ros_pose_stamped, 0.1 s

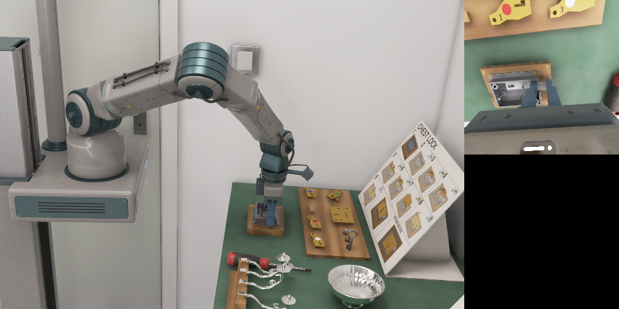R 518 -26 42, 0 0 -100, -11 -99 0, 17. Base. Camera 328 -1328 779, 6 92 -39, 100 -4 4
pose: {position: {x: 0.5178, y: -0.0258, z: 0.0415}, orientation: {x: -0.999, y: 0.054, z: -0.002, w: 0.002}}
gripper: {position: 0.0169}
base: {forward: 0.0000, left: 0.0000, turn_left: 0.000}

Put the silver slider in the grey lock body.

pose: {position: {x: 0.5179, y: -0.0258, z: 0.0414}, orientation: {x: -0.999, y: 0.054, z: -0.002, w: 0.002}}
gripper: {position: 0.0319}
base: {forward: -0.0002, left: 0.0000, turn_left: 0.000}
